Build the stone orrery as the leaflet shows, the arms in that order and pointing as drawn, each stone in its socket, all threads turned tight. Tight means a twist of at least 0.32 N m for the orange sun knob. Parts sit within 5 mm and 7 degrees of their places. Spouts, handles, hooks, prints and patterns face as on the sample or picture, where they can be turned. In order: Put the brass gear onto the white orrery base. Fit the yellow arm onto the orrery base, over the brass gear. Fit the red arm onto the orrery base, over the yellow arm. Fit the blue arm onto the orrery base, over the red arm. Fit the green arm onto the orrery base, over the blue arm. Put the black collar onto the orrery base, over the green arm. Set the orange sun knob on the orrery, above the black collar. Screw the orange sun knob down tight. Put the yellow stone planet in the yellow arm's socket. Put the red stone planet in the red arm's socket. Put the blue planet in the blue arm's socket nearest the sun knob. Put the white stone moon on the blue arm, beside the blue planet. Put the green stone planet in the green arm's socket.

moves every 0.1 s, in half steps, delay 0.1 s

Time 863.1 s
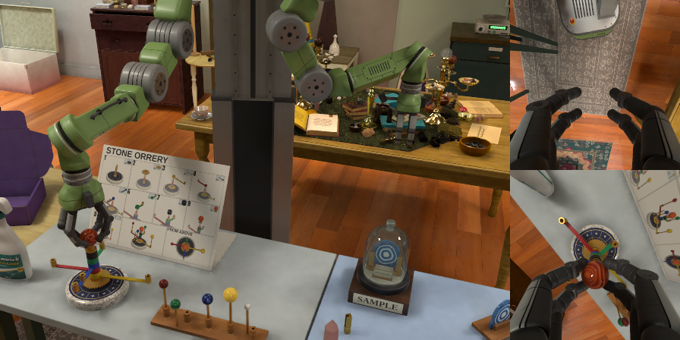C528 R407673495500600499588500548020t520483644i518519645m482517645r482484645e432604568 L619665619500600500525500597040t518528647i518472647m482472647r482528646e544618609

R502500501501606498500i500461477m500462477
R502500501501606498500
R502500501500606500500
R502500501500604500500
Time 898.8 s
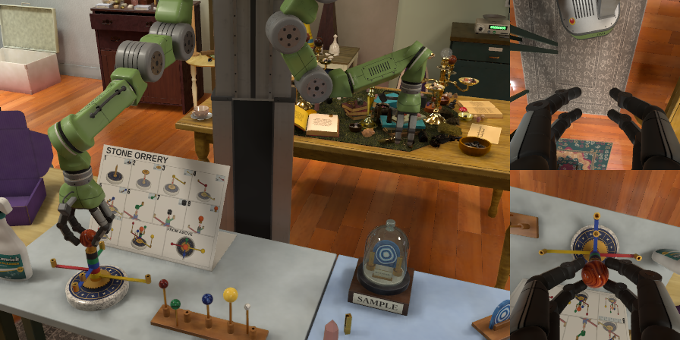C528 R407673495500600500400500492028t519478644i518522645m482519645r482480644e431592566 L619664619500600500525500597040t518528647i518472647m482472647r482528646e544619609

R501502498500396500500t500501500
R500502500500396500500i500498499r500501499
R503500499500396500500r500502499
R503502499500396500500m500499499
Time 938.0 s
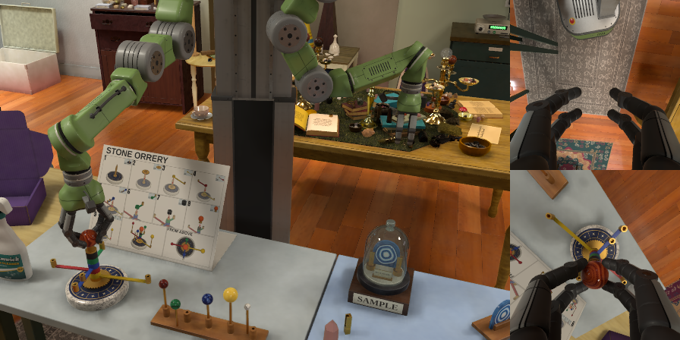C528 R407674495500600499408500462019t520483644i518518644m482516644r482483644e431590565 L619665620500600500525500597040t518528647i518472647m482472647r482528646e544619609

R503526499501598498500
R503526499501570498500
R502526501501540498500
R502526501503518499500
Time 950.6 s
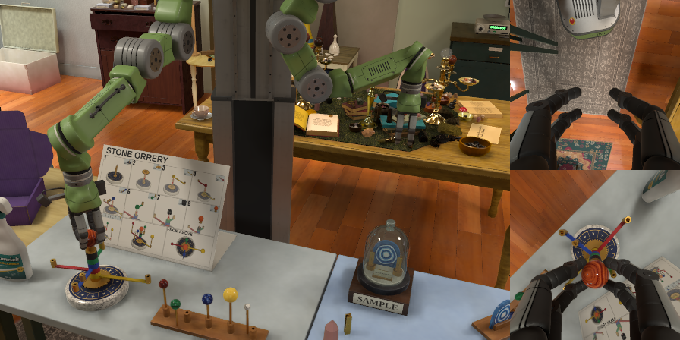C528 R407674495500600500448500586025t519480646i518521646m482519646r482481646e431589565 L619665619500600500525500597040t518528647i518472647m482472647r482528646e544619609

Rt500498499i500501499m500501499r500498499
Rt499490500i500508500m500510500r500490500
Rt499490501i500511500m500512500r500486500
Ri500509501m500513500r500489501
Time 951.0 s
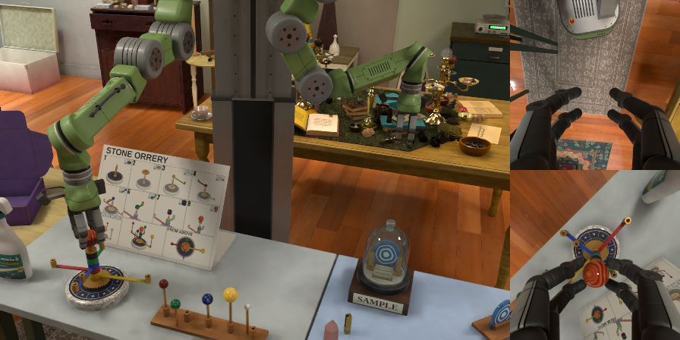C528 R407673495500600500448500586039t519472645i518528646m482527646r482474645e431589565 L619665619500600500525500597040t518528647i518472647m482472647r482528646e544619609

Rt500496501i500504501m500505500r500495501
R501502503500500500500
Rm500498501
R501502503500488500500
R501502503500464500500
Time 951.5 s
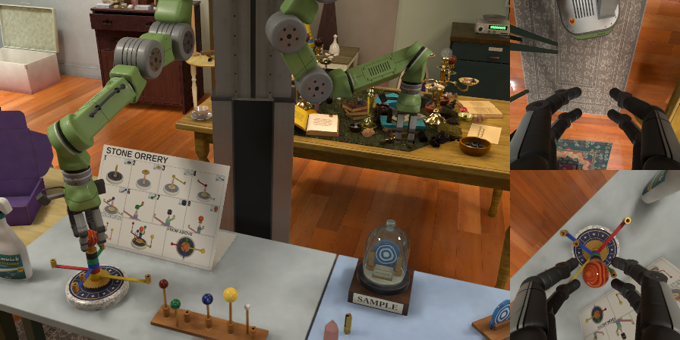C528 R407673495500600500447500585047t519469646i518532647m482532646r482468646e431589565 L619665619500600500525500597040t518528647i518472647m482472647r482528646e544619609

R501502503500438500500
R499502502500414500500
R499502502500400500500
R501502503500398500500
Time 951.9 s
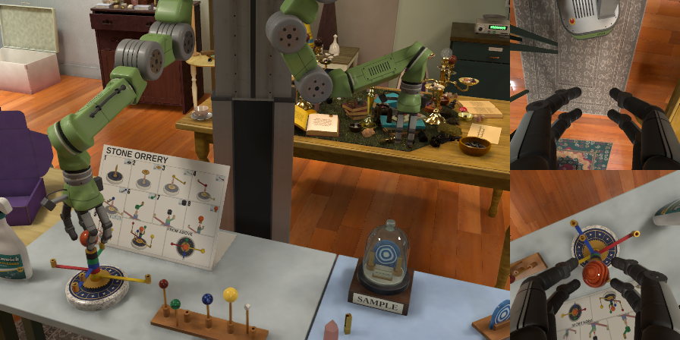C528 R407673495500600500412500547047t519469646i518532647m482531647r482468646e431591565 L619665619500600500525500597040t518528647i518472647m482472647r482528646e544619609

R501500503500398500500
R499500502500396500500
R499500502498396499500
R499502502498396499500
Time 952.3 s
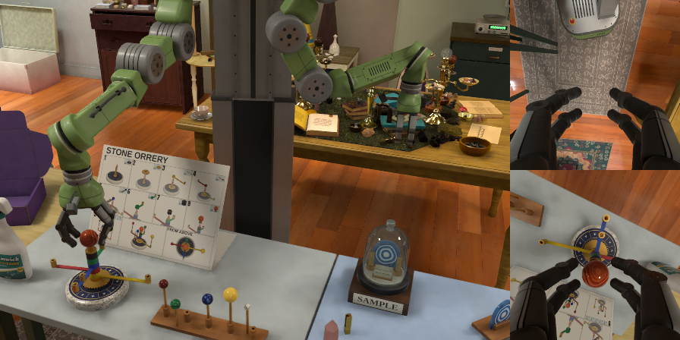C528 R407673495500600500404500472047t519469646i518532647m482531647r482468646e431594566 L619665619500600500525500597040t518528647i518472647m482472647r482528646e544619609

R499502502500396500500
R501502503500396500500
R500500500500396500500
R501502503500398500500
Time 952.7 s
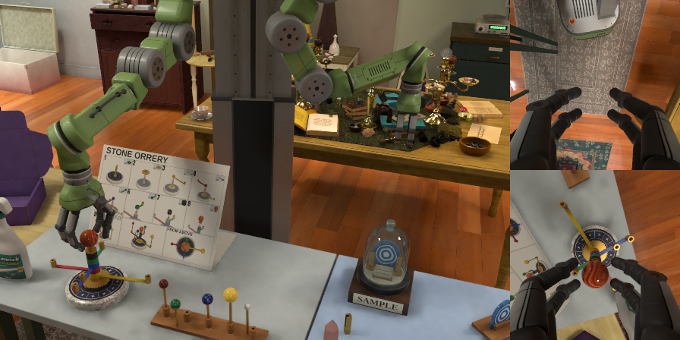C528 R407673495500600500452500412047t519469646i518532647m482531647r482468646e431596567 L619665619500600500525500597040t518528647i518472647m482472647r482528646e544619609

R500500500500398500500
R499502502500396500500
R499500502497396501500
R501500503499396502500
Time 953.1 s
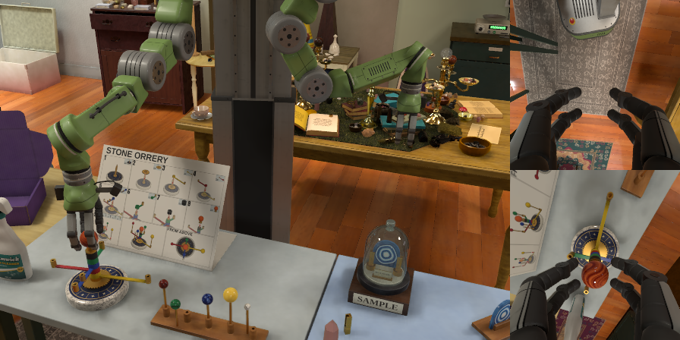C528 R407673495500600500527500404047t519469646i518532647m482531647r482468646e432599567 L619665619500600500525500597040t518528647i518472647m482472647r482528646e544619609

R501502503500396500500
R500502500500398500500
R500502500500398500500
R500500500500396500500
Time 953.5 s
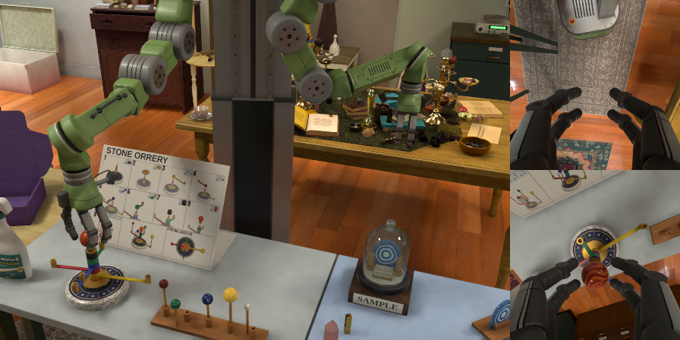C528 R407673495500600500587500450047t519469646i518532647m482531647r482468646e432601567 L619665619500600500525500597040t518528647i518472647m482472647r482528646e544619609

R499500502500396500500
R501500503499396502500
R501502503499396502500
R501502503500398500500
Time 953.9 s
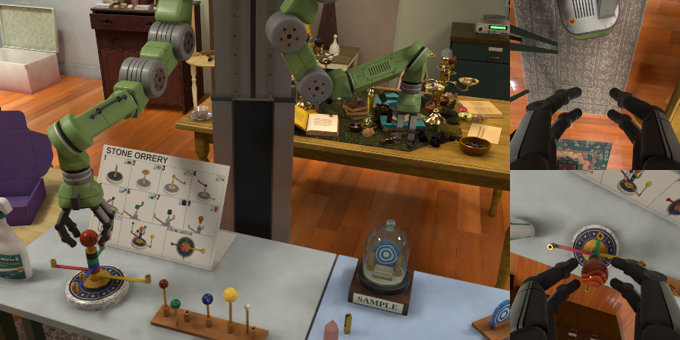C528 R407673495500600500596500527047t519469646i518532647m482531647r482468646e432603568 L619665619500600500525500597040t518528647i518472647m482472647r482528646e544619609

R500500500500398500500
R499502502500396500500
R499502502500396500500
R499502502500396500500
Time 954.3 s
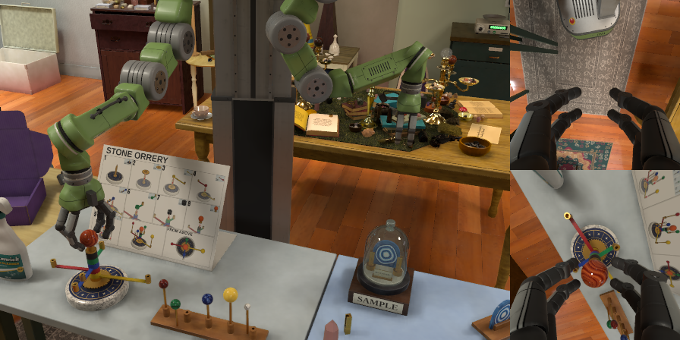C528 R407673495500600500550500587047t519469646i518532647m482531647r482468646e432605568 L619665619500600500525500597040t518528647i518472647m482472647r482528646e544619609

R500500500498420499500
R501500503500462500500
R501500503499490502500
Re500534500
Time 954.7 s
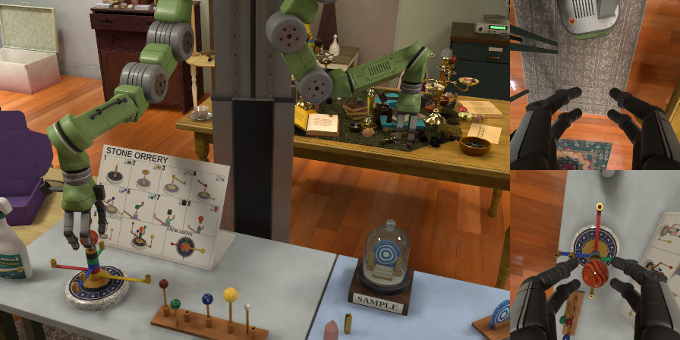C528 R407673495500600500506500600047t519469646i518532647m482531647r482468646e432606568 L619665619500600500525500597040t518528647i518472647m482472647r482528646e544619609

hold
Rt500505500i500494500m500494500r500505500
R499502502t500511500i500489500m500488500r500511500
Rt500512500i500488500m500487500r500512500
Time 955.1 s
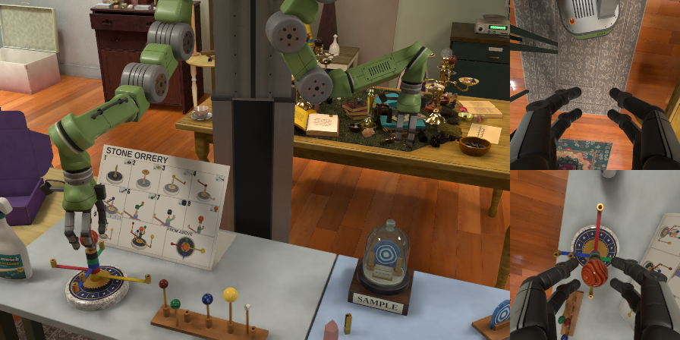C528 R407673495500600499506501600042t519471646i518529647m482529647r482471646e432606568 L619665619500600500525500597040t518528647i518472647m482472647r482528646e544619609

Rt500512500i500488500m500487500r500512500
Rt500505500i500495500m500494499r500505500
Rt500501500i500498500m500497499r500501500
Rt500513494i500480491m500479491r500518492
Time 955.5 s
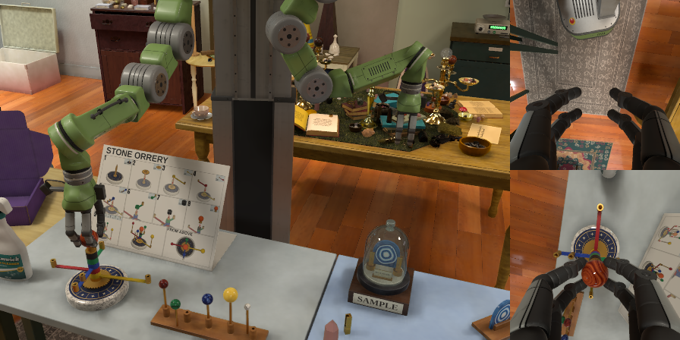C528 R407673495500600499506501600025t519480647i518521648m482520647r482480647e432606568 L619665619500600500525500597040t518528647i518472647m482472647r482528646e544619609

Rt500526487i500464480m500464480r500535481
Rt500534481i500455470m500454470r500545471
hold
hold
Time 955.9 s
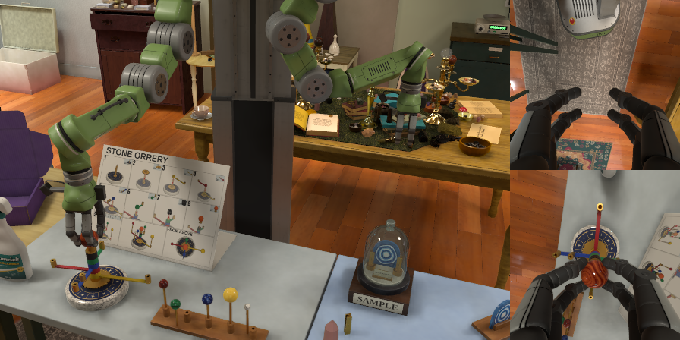C528 R407673495500600500506500600019t520483645i518518646m482516646r482483645e432606568 L619665619500600500525500597040t518528647i518472647m482472647r482528646e544619609

Rt498528484i500459475m500460474r500539476
Rt498523489i500466482m500467482r500532483
Rt498522490i500467483m500468483r500531484
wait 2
R499502502500502500500
R499508502500508500500
R499516502500518500500t499524488i500465481m500465481r500533482
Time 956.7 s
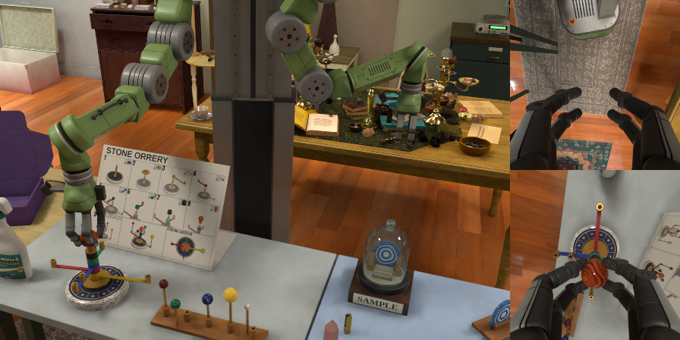C528 R407673495500600499508501600020t519483646i518518646m482517646r482483645e432606568 L619665619500600500525500597040t518528647i518472647m482472647r482528646e544619609

R499522502501528498500t499527486i500461478m500462477r500537479
R499526502501546498500t499530484i500458474m500458473r500540475
R499526502501566498500t498531483i501456472m501456471r501542473
R499524502501580498500
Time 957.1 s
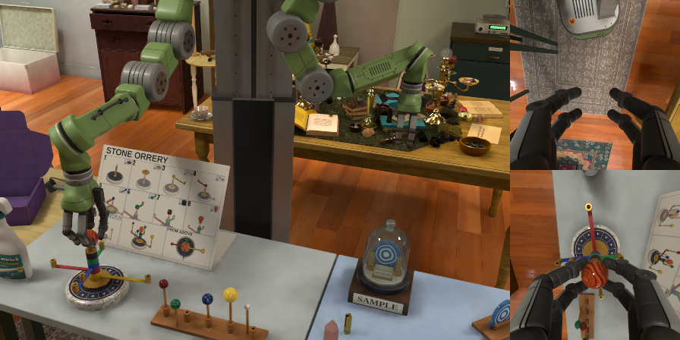C528 R407674495500600499541501591019t520483645i518518645m482516646r482483645e432605567 L619665620500600500525500597040t518528647i518472647m482472647r482528646e544619609

R499524502501584498500
R501524503503584499500
R501524503503586499500
R501524503501572498500
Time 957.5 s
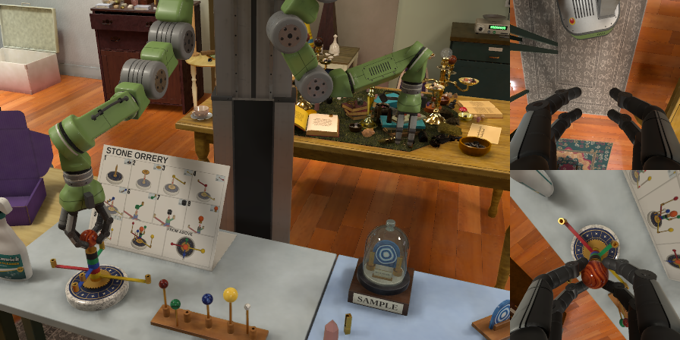C528 R407674495499600499587501550019t520483645i518518645m482516646r482484645e432603567 L619665620500600500525500597040t518528647i518472647m482472647r482528646e544619609

R501524503501548498500
R501524503501526498500
hold
hold
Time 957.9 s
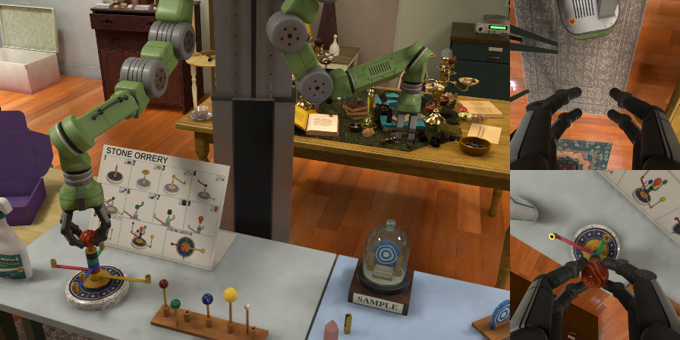C528 R407674495499600499596501529019t520483645i518518645m482516646r482484645e432602567 L619665620500600500525500597040t518528647i518472647m482472647r482528646e544619609

R501524503501542498500
R501524503501584498500
R501524503501600498500
R501524503501602498500
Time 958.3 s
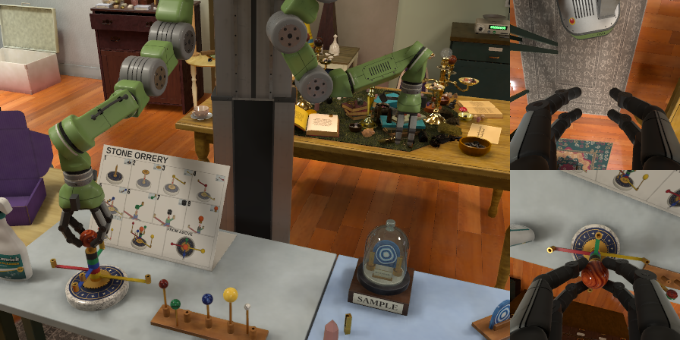C528 R407674495499600499598500480019t520483645i518518645m482516646r482484645e432601567 L619665620500600500525500597040t518528647i518472647m482472647r482528646e544619609

R501524503501602498500
R501524503501596498500
R501524503501570498500
R501524503501540498500
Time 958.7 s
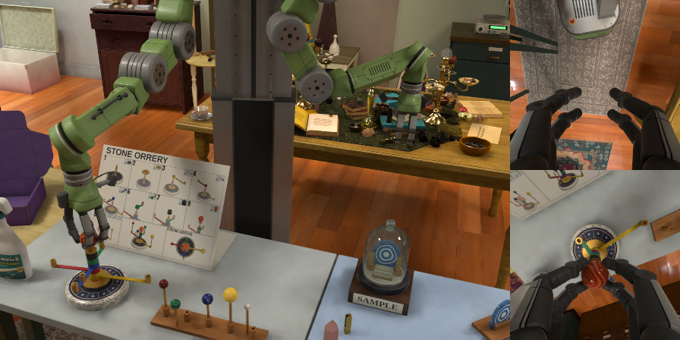C528 R407674495499600499566500425019t520483645i518518645m482516646r482483645e431599567 L619665620500600500525500597040t518528647i518472647m482472647r482528646e544619609

R501524503501518498500
hold
hold
R503524504501542498500
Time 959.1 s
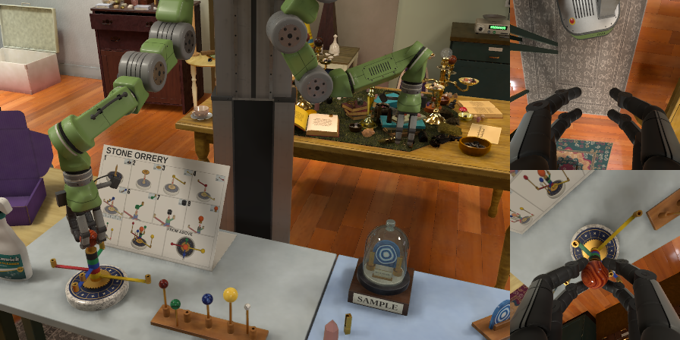C528 R407674495499600499560500420019t520483645i518518645m482516646r482483645e431598566 L619665620500600500525500597040t518528647i518472647m482472647r482528646e544619609

R503524504501584498500
R501524503501600498500
R502524501501600498500
R504524502501602498500
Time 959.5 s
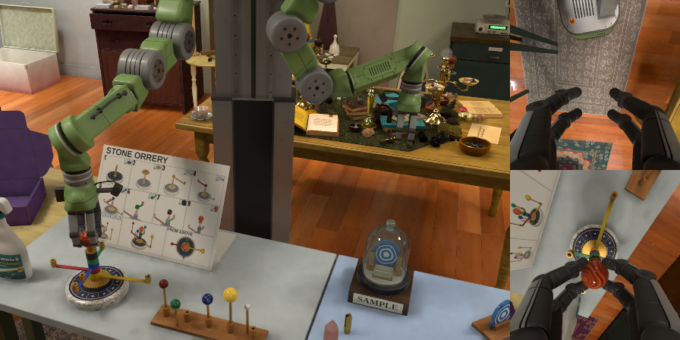C528 R407674495500600499497499400019t520483645i518518645m482516646r482483645e431596566 L619665620500600500525500597040t518528647i518472647m482472647r482528646e544619609

R504524502501596498500
R502524501501570498500
R502524501501540498500
R502524501501518498500
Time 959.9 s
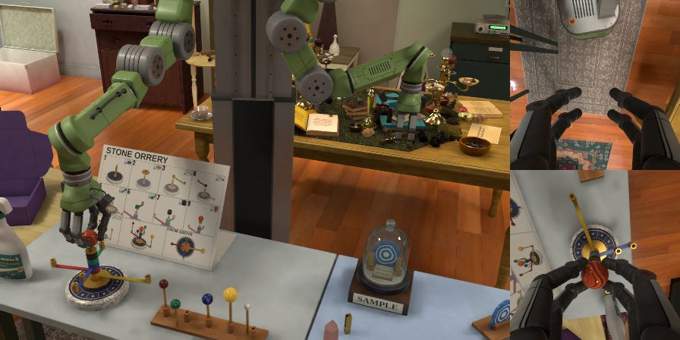C528 R407674495500600499447499415019t520483645i518518645m482516646r482483645e431594565 L619665620500600500525500597040t518528647i518472647m482472647r482528646e544619609

Re504528509
hold
Re504522509
hold
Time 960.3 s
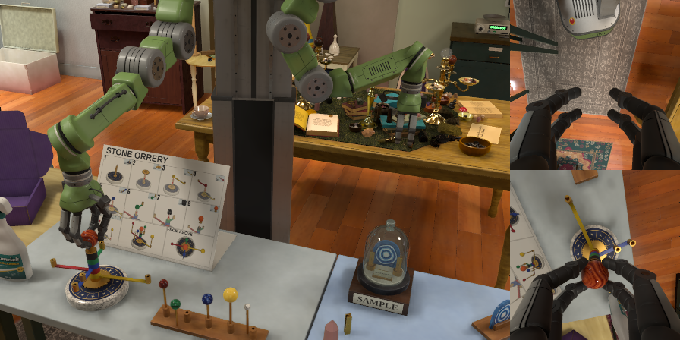C528 R407674495500600499445499416019t520483645i518518645m482516646r482483645e431596566 L619665620500600500525500597040t518528647i518472647m482472647r482528646e544619609

hold
R502524501501542498500
R502524501501584498500
R502524501501600498500
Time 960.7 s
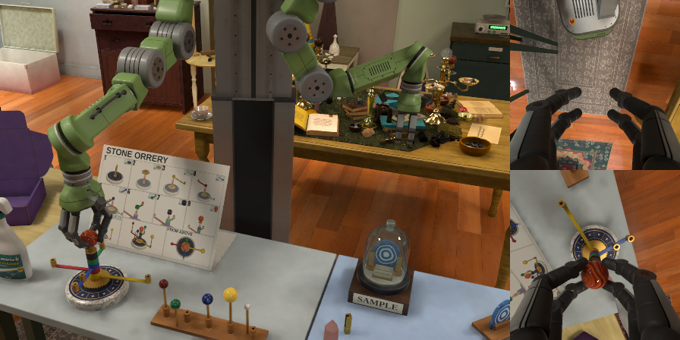C528 R407674495500600499423500436019t520483645i518518645m482516646r482483645e431595566 L619665620500600500525500597040t518528647i518472647m482472647r482528646e544619609

R502524501501602498500
R502524501501602498500
R502524501501596498500
R502524501503570499500
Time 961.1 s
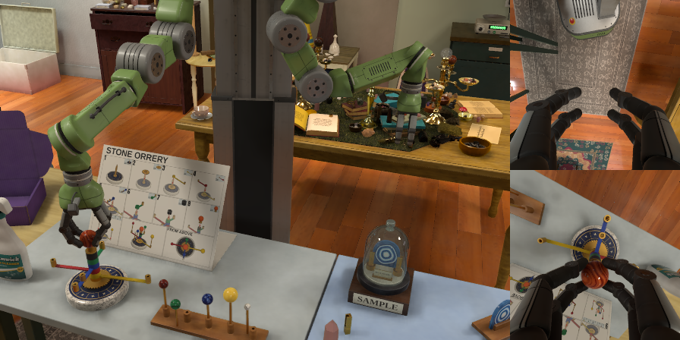C528 R407674495500600499400500505019t520483645i518518645m482516646r482483645e431592565 L619665620500600500525500597040t518528647i518472647m482472647r482528646e544619609

R502524501503540499500
R502524501500518500500
Re505550512
Re503548508
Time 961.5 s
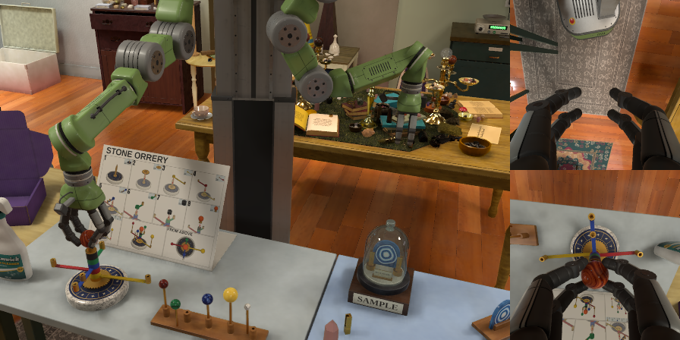C528 R407674495499600499403500523019t520483645i518518645m482516646r482483645e431591565 L619665620500600500525500597040t518528647i518472647m482472647r482528646e544619609

hold
R500524500501508498500
R500524500501540498500
R500524500501574498500
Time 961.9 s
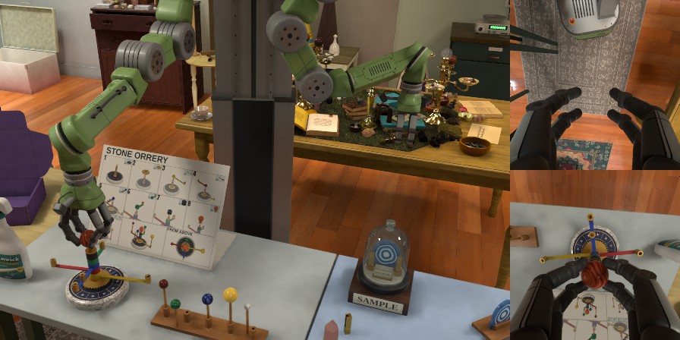C528 R407674495500600499406500535019t520483645i518518645m482516646r482483645e431591565 L619665620500600500525500597040t518528647i518472647m482472647r482528646e544619609

R500524500501590498500
R500524500501590498500
R500524500501566498500
R500524500503538499500
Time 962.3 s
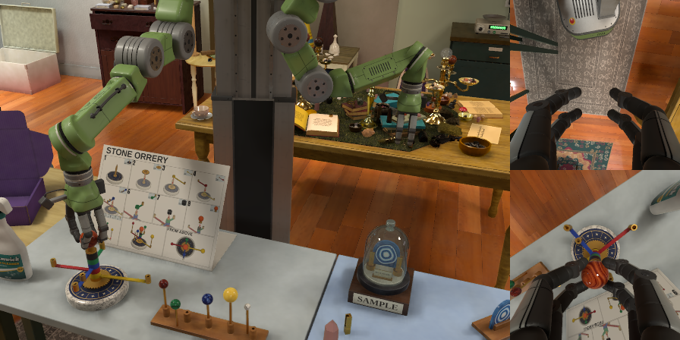C528 R407674495500600499441501581019t520483645i518518645m482516646r482484645e431588564 L619665620500600500525500597040t518528647i518472647m482472647r482528646e544619609

R500524500503518499500
Re505552516
hold
hold
R499510502t499516493i500475490m500475489r500523490
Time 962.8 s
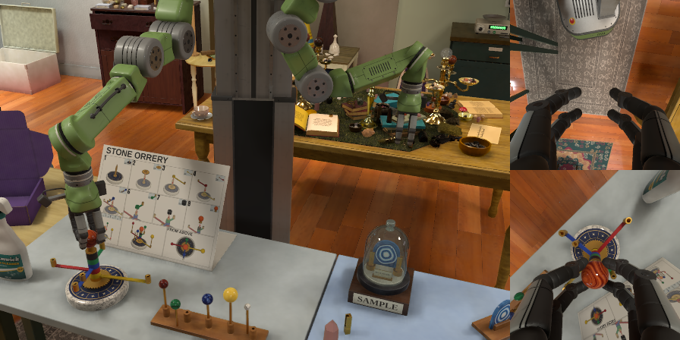C528 R407674495500600499448500585019t520483645i518518645m482516646r482484645e430588564 L619665620500600500525500597040t518528647i518472647m482472647r482528646e544619609

R499498502t500501500i500499500m500499500r500501500
R500498500t500499500i500501500m500501500r500499500
R500498500498498499500t500499500m500501500
R499498502498478499500t500498499i500500499m500500499r500499499
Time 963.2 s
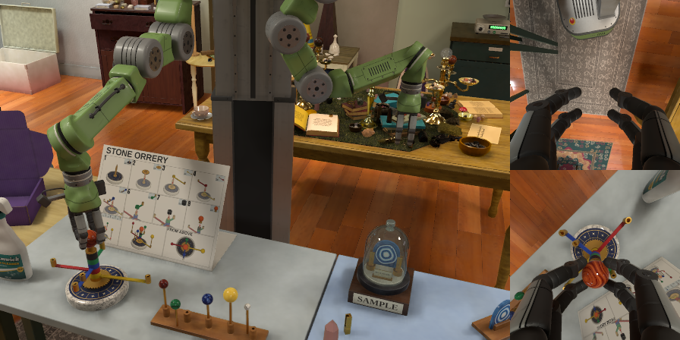C528 R407673495500600500447500585024t520481646i518521646m482519647r482481646e431588565 L619664619500600500525500597040t518528647i518472647m482472647r482528646e544619609

R499500502500452500500t500498499i500501499m500501499r500498499
R500500500500424500500t499490500i500508500m500510500r500491500
R500500500498406499500t499486501i500512500m500515500r500487501
R501502503498400499500t499489501i500510501m500515500r500489501
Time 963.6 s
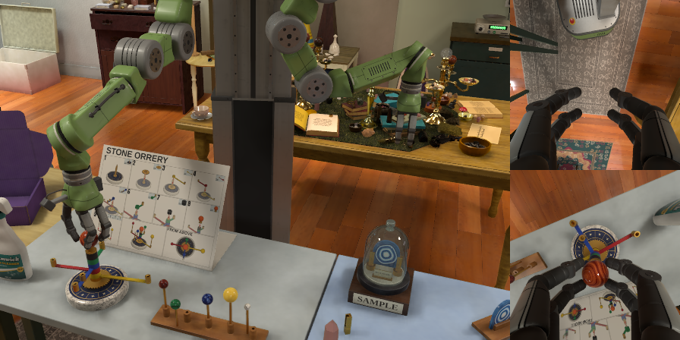C528 R407673495501600500412501547039t519472646i518527646m482527646r482474646e431590565 L619664619500600500525500597040t518528647i518472647m482472647r482528646e544619609

R500504504499398502500t499496501i500505501m500506500r500494501
R501504503499396502500m500500501r500499500
R501502503500396500500i500499500m500497500
R501502503500396500500
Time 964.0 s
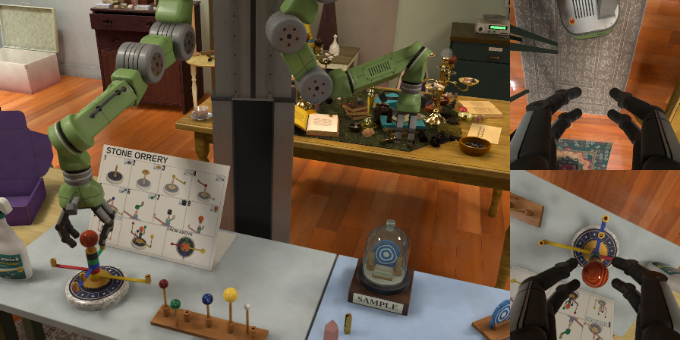C528 R407673495500600500404500472048t518468647i518532647m482533647r482468646e431592566 L619664619500600500525500597040t518528647i518472647m482472647r482528646e544619609

R499504502500398500500
R500502500500398500500
R500500500500396500500
R501502503500396500500
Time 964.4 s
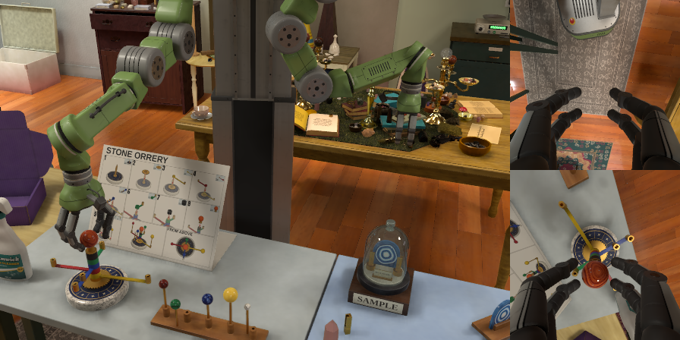C528 R407673495500600500451500413047t518468647i518531647m482531646r482468646e431595566 L619664619500600500525500597040t518528647i518472647m482472647r482528646e544619609

R499502502500398500500
R499502502500398500500
R500500500500398500500
R501502503500396500500
